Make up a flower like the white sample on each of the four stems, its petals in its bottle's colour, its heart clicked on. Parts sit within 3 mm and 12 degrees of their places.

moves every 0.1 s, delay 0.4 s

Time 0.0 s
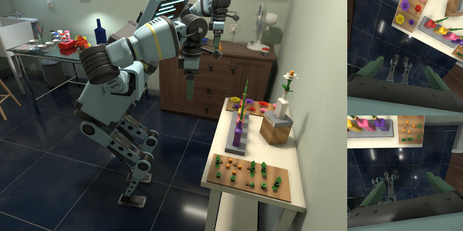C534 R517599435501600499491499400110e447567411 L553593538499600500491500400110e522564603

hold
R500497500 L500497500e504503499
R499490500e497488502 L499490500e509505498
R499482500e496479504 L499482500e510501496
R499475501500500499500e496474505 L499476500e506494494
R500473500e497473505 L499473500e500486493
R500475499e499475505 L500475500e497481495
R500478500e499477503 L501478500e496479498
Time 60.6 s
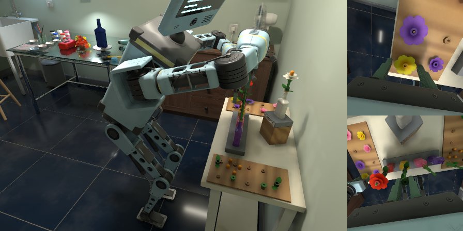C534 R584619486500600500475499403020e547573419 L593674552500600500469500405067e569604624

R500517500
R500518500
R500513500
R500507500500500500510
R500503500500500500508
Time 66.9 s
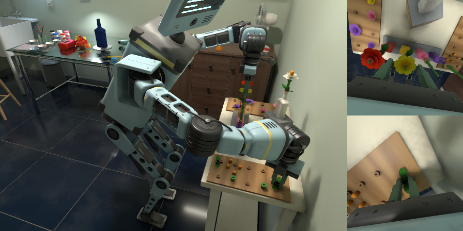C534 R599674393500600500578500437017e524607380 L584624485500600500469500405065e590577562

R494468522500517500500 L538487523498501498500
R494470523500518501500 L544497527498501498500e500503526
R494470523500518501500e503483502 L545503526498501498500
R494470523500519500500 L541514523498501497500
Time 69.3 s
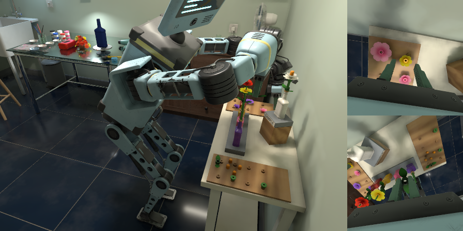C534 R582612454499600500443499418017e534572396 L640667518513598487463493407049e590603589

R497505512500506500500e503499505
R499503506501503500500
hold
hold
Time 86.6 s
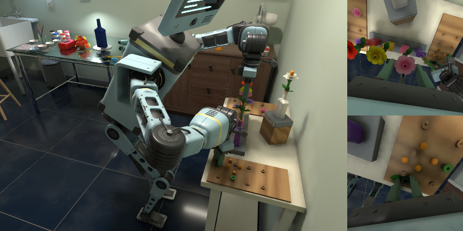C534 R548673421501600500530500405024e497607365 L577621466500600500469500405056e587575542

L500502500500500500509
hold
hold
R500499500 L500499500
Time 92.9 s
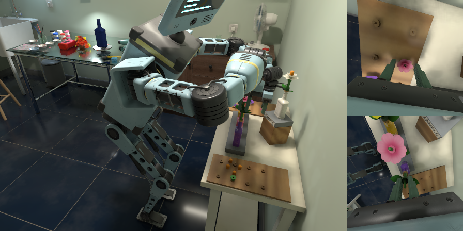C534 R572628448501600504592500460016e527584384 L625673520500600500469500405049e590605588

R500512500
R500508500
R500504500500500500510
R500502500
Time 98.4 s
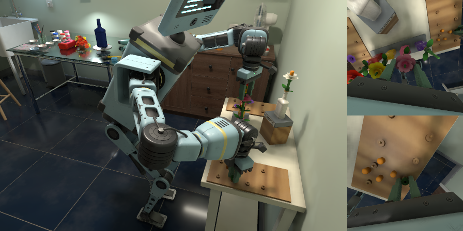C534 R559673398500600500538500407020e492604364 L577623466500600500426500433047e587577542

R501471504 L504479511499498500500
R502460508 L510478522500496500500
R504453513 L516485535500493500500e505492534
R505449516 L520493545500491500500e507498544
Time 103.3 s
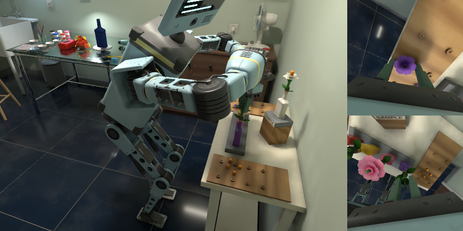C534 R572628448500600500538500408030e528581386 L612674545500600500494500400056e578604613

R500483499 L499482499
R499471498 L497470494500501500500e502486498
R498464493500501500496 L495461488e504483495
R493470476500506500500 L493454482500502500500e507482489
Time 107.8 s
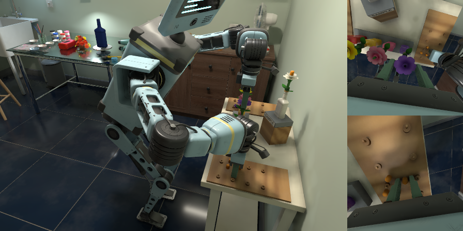C534 R562674406500600500465500406024e499603366 L571620447500600500469500405056e578574523

L500511500
L500508500
L500504500500500500510
L500502500500500500509
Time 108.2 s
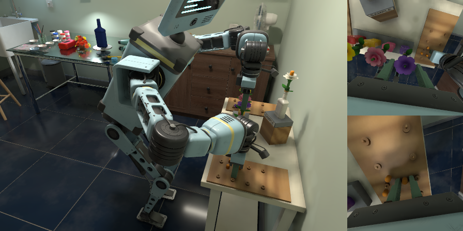C534 R562674406500600500465500406014e499603366 L571623447500600500469500405056e579576523

hold
hold
R500499500 L500498500
R500493500 L500491500
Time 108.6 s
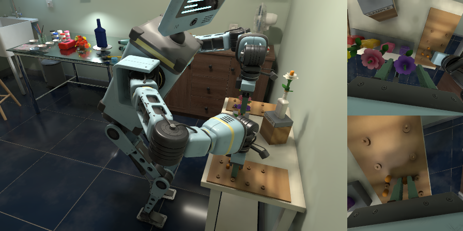C534 R562674406500600500465500406013e499603366 L571625447500600500469500405065e579577524

R500484501 L500483501500500500482
R501473504 L501474507
R502464507 L504470516500499501500e502482515
R504457512 L509479532
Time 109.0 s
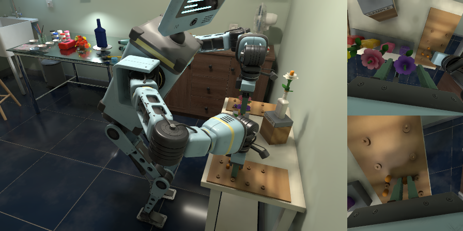C534 R562673406500600500465500406013e499602365 L572624447500600500469500405065e579576524

R505452516e512479505 L513491546501499502500
R506450517500499500500e511477505 L515498554
R506451517e513479506 L515499554501499502500
R505451517e515479509 L514498553502499503500
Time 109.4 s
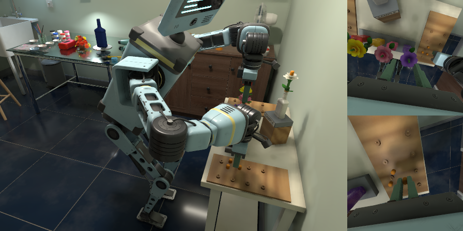C534 R563659408500600500465500407013e499597366 L573614454499600500470500405047e580570530

R505452518500499501500e516479510 L514499553502498503500
R507453521e519477513 L515498554502498503500
R508455526e521475516 L515498554
R511461532 L515498553502499502500
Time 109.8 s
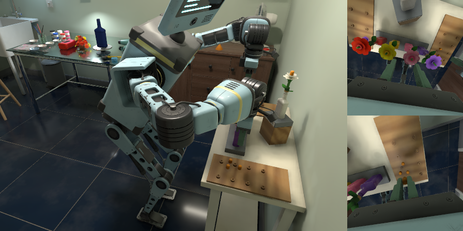C534 R565637416500600500465500406013e505588369 L579613477496600501471500404047e588571552

R512468537500499500500 L515499554502499503500e493497551
R514476543 L515500553501499503500e489495551
R514483547 L514504552501499502500
R515491549 L513516549502498502500
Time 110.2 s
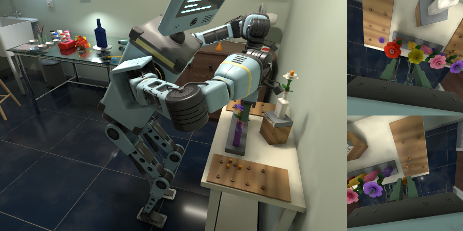C534 R568618427500600500466500406013e514578375 L585612500493600503473501404047e589574574

R516497549500499499500 L512528542503498503500
R516502549e529491537 L508540528503499503500
R516503549 L505549516502499502500
R516504549 L502554507502499502500e501521507
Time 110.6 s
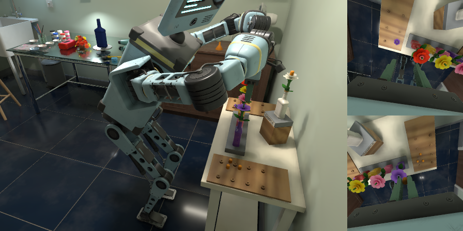C534 R574610447499600500467499405013e527571388 L591615522490599504475502403047e585576594

R516506548500499500500 L500555502501498502500
R514508542 L500554500501498502500
R511510535 L500554501
R508509524 L500548500501499501500
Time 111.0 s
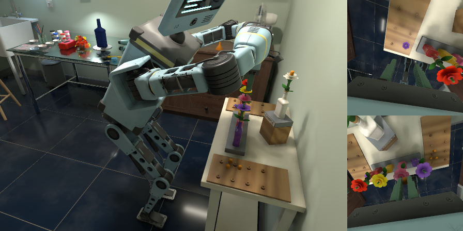C534 R581611468500600500468500405013e539568405 L593635531485599507477504403047e584586602

R505507516 L499542500501499501500
R502503507500500499500 L500530500
R500501502 L500520500500500501500
L500509500
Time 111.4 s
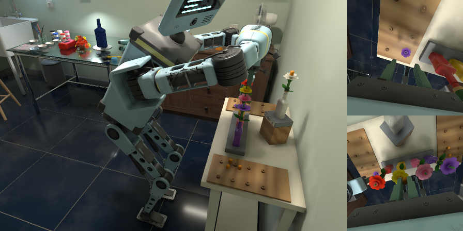C534 R585615483499600499469499405013e546570419 L593657531482598509479505402047e585597601

L500503500500500500500
hold
hold
R498501501 L498505500
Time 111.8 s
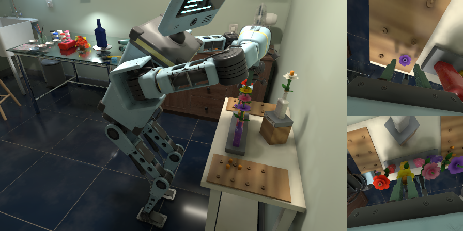C534 R586616485500600499469499405013e547570420 L593666531481598509479505402047e585601600

R495502501 L496511501
R496503501e499498499 L496514502
R499504501e499499499 L497513502500500499500
R500505500e500501499 L497512501
R500506500 L498510501
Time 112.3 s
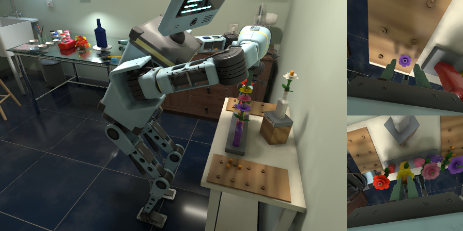C534 R585616486500600499469499405013e547570420 L592668531481598509479505402047e585602601

L499506500
hold
L500500500
hold
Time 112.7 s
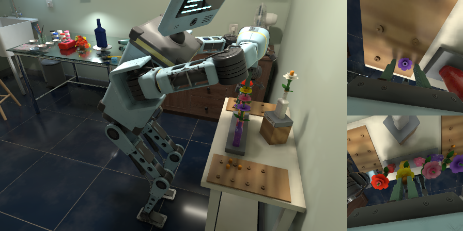C534 R584618486500600499469499405013e546570420 L591673532482598509479505402047e585604601

R500500500
R500503500
R500506500
R500507499
R500506500
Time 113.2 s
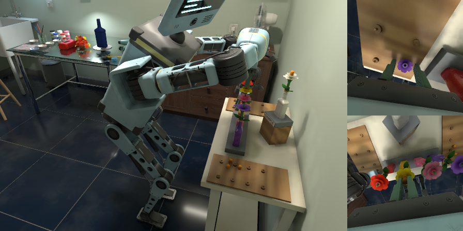C534 R584618486500600499469499405013e547571420 L591675532482598509479505402047e585605601

R500508500
R500509500
R500509499
hold
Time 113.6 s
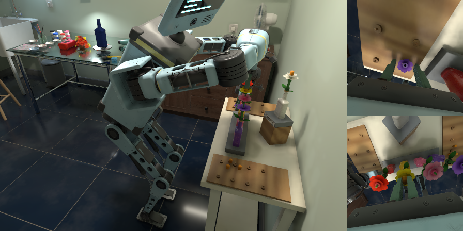C534 R584620486500600500469500405013e547571419 L591674532482598509479505402047e585605601

R500506499
R500504500
R500501500
R500499500
hold
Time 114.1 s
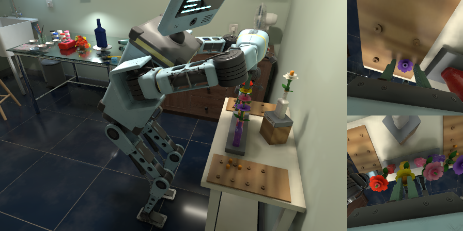C534 R584620486501600500469500405013e547572419 L591674532482598509479505402047e585605601

hold
R500499499500500500510 L500500500500500500485
hold
hold
hold
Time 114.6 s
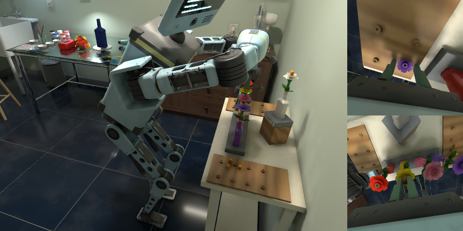C534 R584620486500600500469500405013e547572419 L591674532482598509479505402047e585605601

R500496501 L500496500
R500489501 L500488500
R497482495500500500537 L500477500
R493478484 L500466500
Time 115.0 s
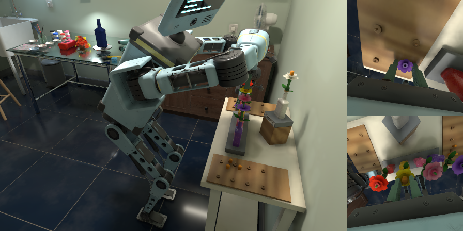C534 R584620486500600500469500405023e547572419 L591674532482598509479505402037e585605601

R487481472e485489475 L500456499500501499500
R482488460e480494463 L500448499499501498500
R479494454e477501457 L499446499499501499500
R479497452e474503457 L500446500499501499500
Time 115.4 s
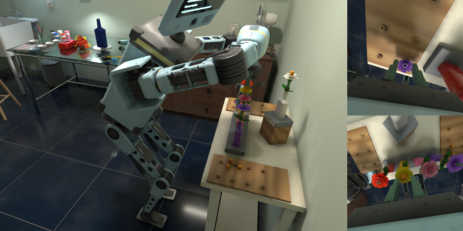C534 R583613483500600500469500405044e545569417 L591665532482598509479505402037e585601602

R479498452500500501500e472504459 L500446498499501499500
R479498452e470506461 L499446495499501498500
R479499452e468508463 L497448489499502498500
R478500451e466510465 L495450481499502498500
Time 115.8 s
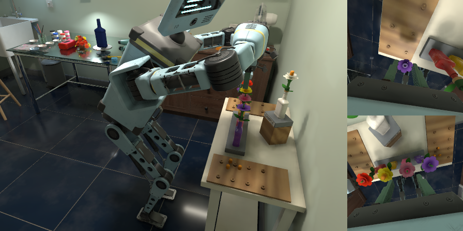C534 R575609464501600500469500405060e535568400 L591643532485599507478504403037e584591603

R478501451e463510467 L493456470499502498500
R479503452e462511470 L491467461498502498500
R478503452500500501500e460513472 L489477454498501497500
R478503452e460514475 L488487449498501497500e505481454
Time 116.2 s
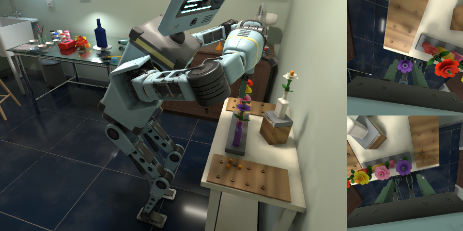C534 R566609443501600500469500405060e521571383 L590620527488599506476503403037e584581599

R479503452e460514479 L487495447499501498500
R479502452e459513482 L487499446499501498500
R480502456 L487502447498501498500
R482502461 L487502447498502498500
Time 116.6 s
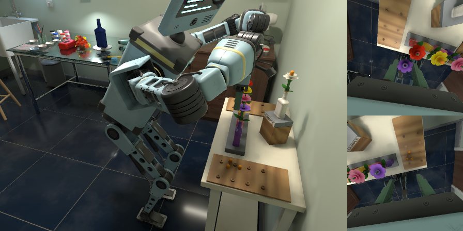C534 R557610423500600500469500405060e505576371 L586609509492600504474502404037e587572581

R487502469500500500500 L487503447498502498500
R491501479 L487503447498501498500
R495501489 L487503447499501498500
R498500496 L487504447499501497500e483497450
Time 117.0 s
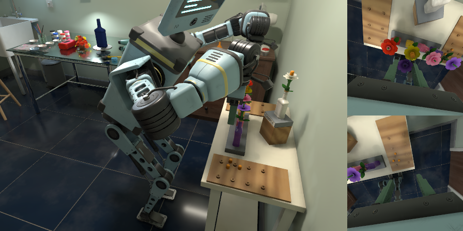C534 R549611403500600499469499405060e488582364 L580609485494600503472501404037e588569560

R500500499 L488508451498501497500e482498456
L490512459498501498500
L493514469
L496512479499501499500
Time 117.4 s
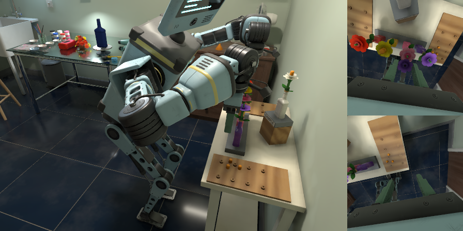C534 R546611397500600500469500405060e484584363 L575611462497600502470501405037e583568537

L498508489
L499504496
hold
hold
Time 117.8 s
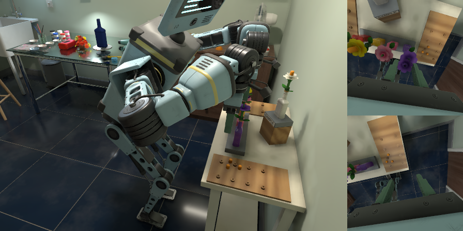C534 R547611397500600499469499405060e484584363 L572616448499600501469500405037e577570524

hold
L501502500
L501504500
L500506500
L500506500
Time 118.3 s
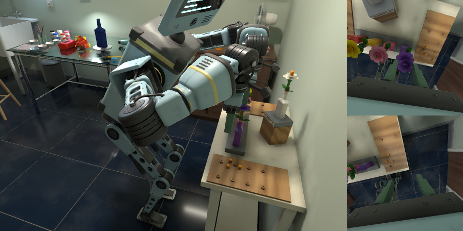C534 R547611397500600499469499405060e484584363 L571617447500600500469500405037e577571524

hold
L500501500
hold
hold
